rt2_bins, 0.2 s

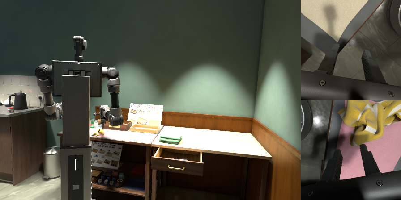R 380 -182 900, 32 6 -95, 95 2 32, 34. L 516 190 889, 11 0 -99, -99 1 -11, 44. Base. Camera -1686 -193 1423, 97 -22 -12, -22 -98 3

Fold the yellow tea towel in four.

0 128 128 128 128 128 128 176 128 128 128 129 128 128 154 128 128 137
